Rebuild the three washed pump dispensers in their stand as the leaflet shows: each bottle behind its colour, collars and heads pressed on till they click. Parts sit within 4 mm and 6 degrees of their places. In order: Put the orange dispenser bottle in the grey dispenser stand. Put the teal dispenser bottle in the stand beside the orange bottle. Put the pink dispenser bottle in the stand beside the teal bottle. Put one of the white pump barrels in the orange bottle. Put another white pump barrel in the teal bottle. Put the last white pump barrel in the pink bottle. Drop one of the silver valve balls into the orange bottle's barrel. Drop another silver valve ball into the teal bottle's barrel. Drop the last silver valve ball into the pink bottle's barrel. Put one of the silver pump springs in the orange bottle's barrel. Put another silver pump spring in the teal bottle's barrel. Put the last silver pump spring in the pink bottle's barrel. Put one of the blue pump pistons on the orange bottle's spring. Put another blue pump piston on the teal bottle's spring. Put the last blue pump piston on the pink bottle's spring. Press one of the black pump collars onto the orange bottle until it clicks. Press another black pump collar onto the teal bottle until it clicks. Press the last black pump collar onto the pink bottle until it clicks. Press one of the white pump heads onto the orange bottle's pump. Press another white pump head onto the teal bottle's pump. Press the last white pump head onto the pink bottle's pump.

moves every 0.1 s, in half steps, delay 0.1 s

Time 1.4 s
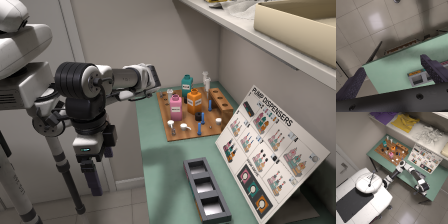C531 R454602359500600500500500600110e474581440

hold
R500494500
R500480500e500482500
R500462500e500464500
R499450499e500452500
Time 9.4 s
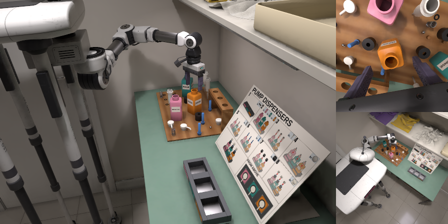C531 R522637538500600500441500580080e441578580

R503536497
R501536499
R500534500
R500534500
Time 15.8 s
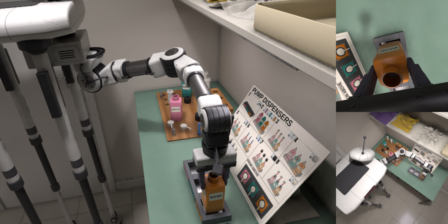C531 R522644384500600500401500484057e500579472

R501526501
R500528500
R500526500
R500520500
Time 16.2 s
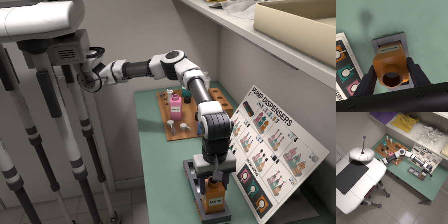C531 R522650384500600500401500484057e500583472

R500512503
hold
R500504500
hold
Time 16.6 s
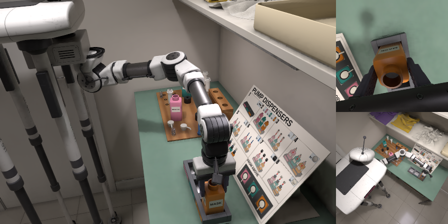C531 R522651384501600500401501484057e501583472

R500500500500500500500
hold
hold
hold
R500500500500500500515
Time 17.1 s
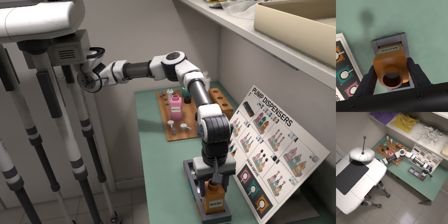C531 R522651384501600500401501484057e501583472

hold
hold
hold
hold
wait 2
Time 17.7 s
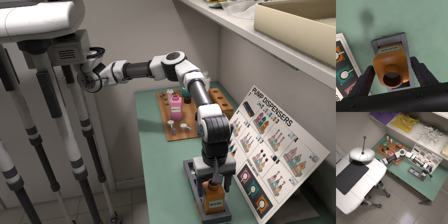C531 R522651384501600500401501484072e501583472

R500484500
R500464500
R500446500
R500438503
R500444521501502501500
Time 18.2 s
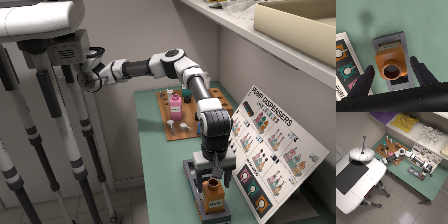C531 R522645384501600500401501484072e500580472

R498456545501504501508
R498474575500506500500
R496484600500506500500
R496494614500508500500
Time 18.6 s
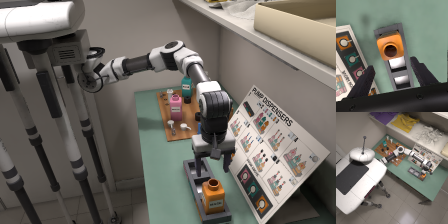C531 R522636392501600500401501487077e501574481

R496498617501508501500
R496500617501508501500
R494498619500508503500
R494498619500510503500
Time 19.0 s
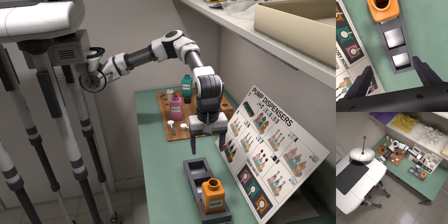C531 R521635419501600500400501493080e499570510

R494498619501510501500
R496500617500508500500
R497500619500508500500
R497498619501508501500
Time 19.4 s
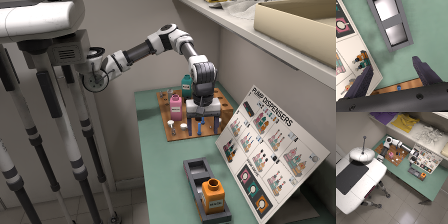C531 R521635440501600500400501498080e494569527

R496498617501508501500
R494498616501508501500
R494500619500510500500
R494500619500510500500
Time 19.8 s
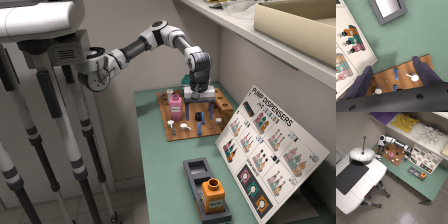C531 R520634464501600500400501504080e483570547

R496500617501508501500
R496498617501508501500
R496498617500508500500
R496498617500508500500
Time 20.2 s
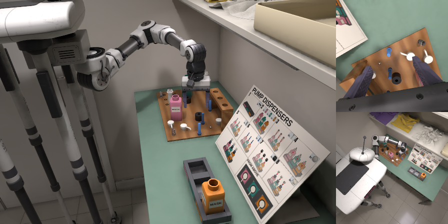C531 R519634488500600500401500511080e468572563

R496500617501508501500
R496498617501508501500
R496498617501508499500
R496498617501508499500
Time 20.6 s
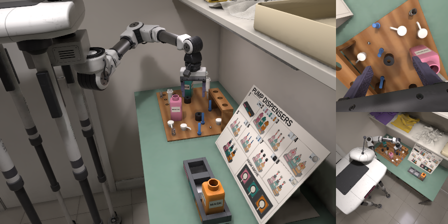C531 R519634512500600500401500517080e452575574

R496500617500508500500
R497500619501508501500
R496500617501508501500
R496498617501508501500
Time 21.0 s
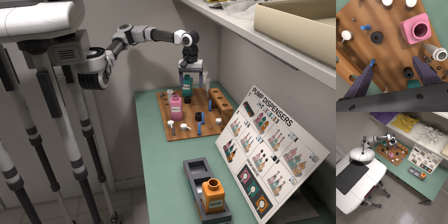C531 R518634536500600500403500522080e438578580

R496498617501508499500
R496498617501510499500
R496500617501508499500
R496500617500508500500
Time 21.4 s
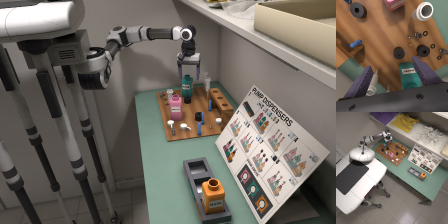C531 R517633560500600500404500529080e429581583

R496502614501508501500
R495512590501506501500
R498524561503504500500
R500522530501502499500
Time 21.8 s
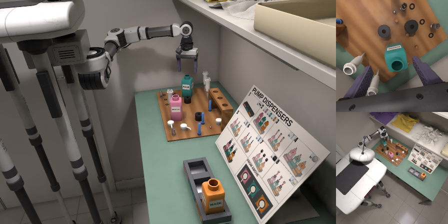C531 R517634582500600500406500534080e426583584

R499510511
hold
hold
R501514499
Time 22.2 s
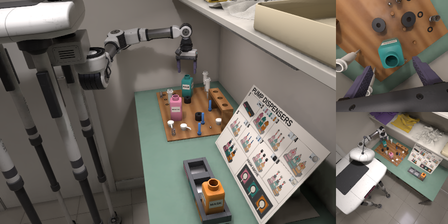C531 R517637586500600500406500534080e425584584

R500530497
R500538497
R500536500
R500536500
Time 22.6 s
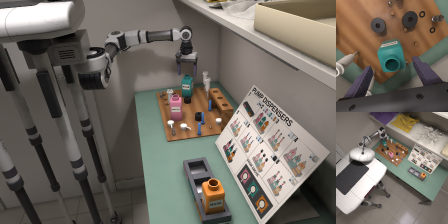C531 R517641586500600500406500534080e425587585

R500536500
R500534500
R500532500
R500522500
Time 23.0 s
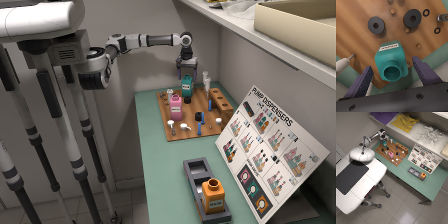C531 R517649586500600500406500534080e425590585

hold
hold
R500498500500500500469
hold
hold
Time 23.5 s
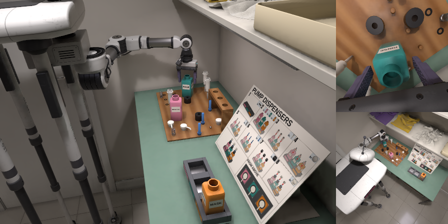C531 R517651586500600500406500534080e425591585

hold
hold
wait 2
R500500500500498500491
hold
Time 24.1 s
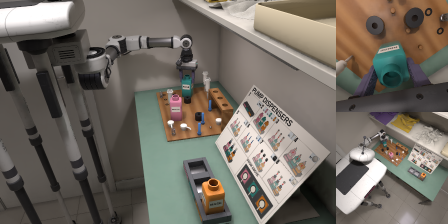C531 R517651586500600500406500534057e425591585

R500500500500500500500
hold
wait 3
R500476497
R500452492
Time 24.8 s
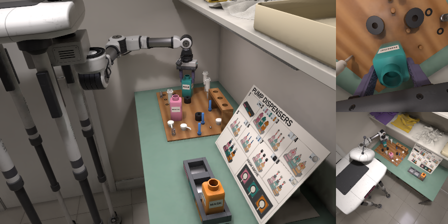C531 R517651586500600500406500534057e425591585

R500440476500498500500
R501444456500496500500
R504452429500494500500
R505462407500492500500
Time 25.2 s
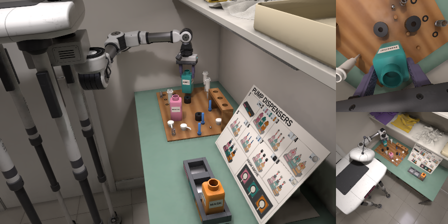C531 R517640580501600500405500532057e426584584

R506472390499492501500
R507480383499492501500
R507486380499490501500
R506490379500490500500
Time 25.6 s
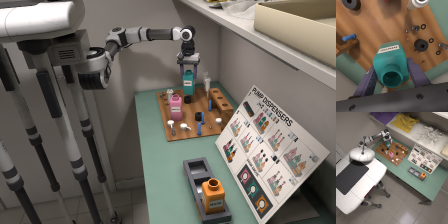C531 R518635560500600500404500527057e429581583

R505490380500490500500
R506488381499490499500
R506488381497490500500
R506490379497490500500
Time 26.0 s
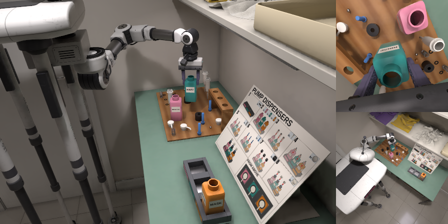C531 R518633536500600501402500520057e439577580

R505492380500490500500
R505494380500492500500
R505496380500492500500
R505498380499490501500
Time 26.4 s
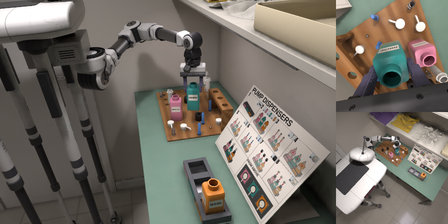C531 R519631511500600501401500513057e453573573

R502500380499490501500
R502500380499490499500
R502502380499490499500
R502504380500490500500
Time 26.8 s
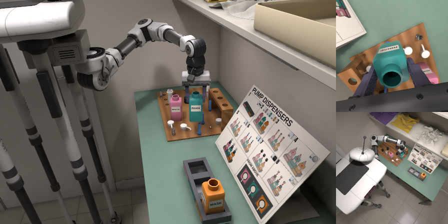C531 R520631487500600501400500506057e469569562

R502508380500490500500
R502508380499492499500
R500510381499492499500
R500512381500490500500
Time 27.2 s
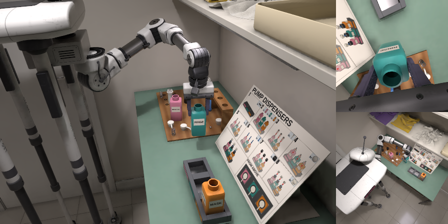C531 R520632462500600501400500499057e484567545

R499512380500490500500
R500512378499490499500
R499512380499490499500
R500512381499490499500
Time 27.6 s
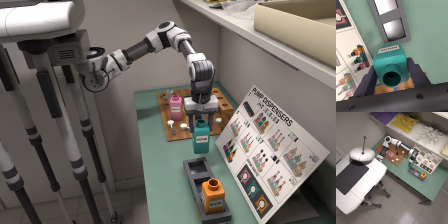C531 R519635438500600501400500492057e495568524

R500514381500492500500
R500516387499492499500
R499524412499494499500
R501530445499496499500
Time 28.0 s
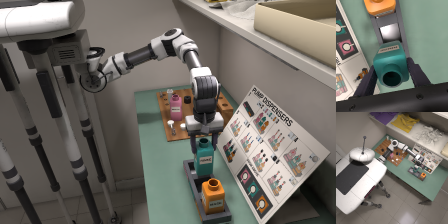C531 R519637413500600501401500486057e500571502

R501522475
hold
R500500500
hold
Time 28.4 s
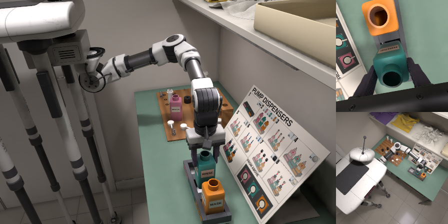C531 R519642406500600500401500484057e501573495

R501502501
R499510501
R497520503
R497526503
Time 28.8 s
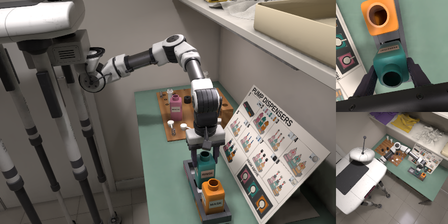C531 R518643406500600500401500484057e502574495

R499526501
R499526499
R500528500
R500526500
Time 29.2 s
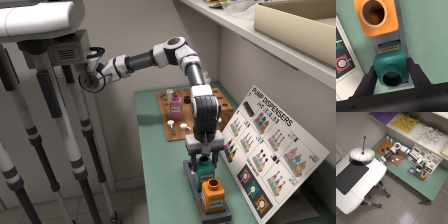C531 R518648406500600500401500484057e502576495

R500520500
R500510500
hold
hold
R500500500
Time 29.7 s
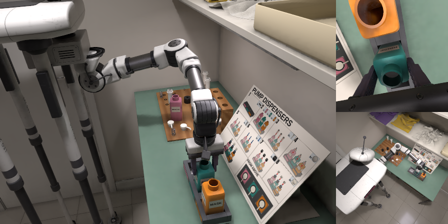C531 R518651406500600500401501484057e503578495

hold
hold
hold
R500500500500500500515
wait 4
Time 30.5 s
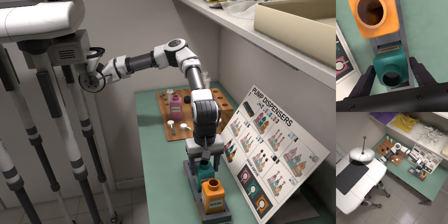C531 R518651406500600500401501484072e503578495

hold
R500492500
R500474500
R500454500
R500440503
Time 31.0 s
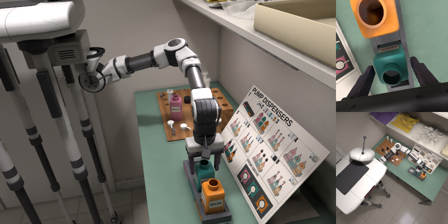C531 R518649406500600500401500484072e502577495

R498440513
R493450534
R488464562500502500508
R484480590500506500500
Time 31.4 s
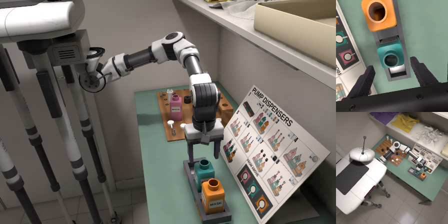C531 R518638409501600500401501484072e501571498

R483490610501506501500
R479496616500506503500e479516616
R477498618500508503500e474528618
R480500618500508500500e463520614
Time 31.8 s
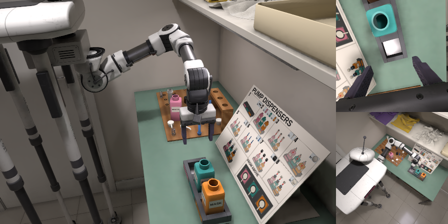C531 R514635430501600500401501488080e497569519

R480498618500508500500
R477498618501506501500
R478498619501506501500
R480498618501506501500
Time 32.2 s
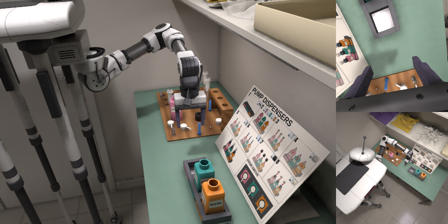C531 R510634454501600500400501493080e487571542

R480498618501508501500
R479498616500508500500
R479498616500508500500
R479498616501506501500
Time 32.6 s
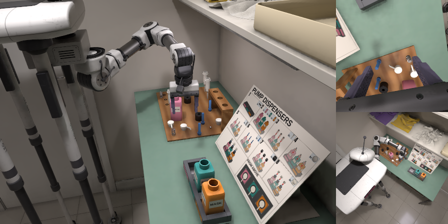C531 R506634478501600500400501499080e471573562

R480498618501506501500
R480498618501506501500
R480498618500508500500e389504547
R479500616500506500500e391506537
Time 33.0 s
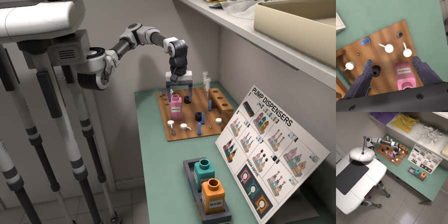C531 R502634502500600500400500503080e450577576

R481506604500506500500e405516529
R486518577e435522518
R492524548503502500500e464520511
R496516520e486510505
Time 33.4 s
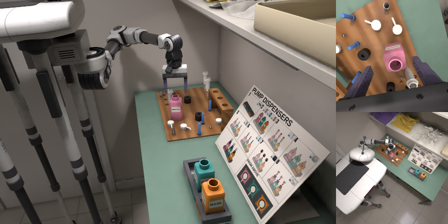C531 R499635522500600499400501508080e430580583

hold
R500500500
hold
R500506500
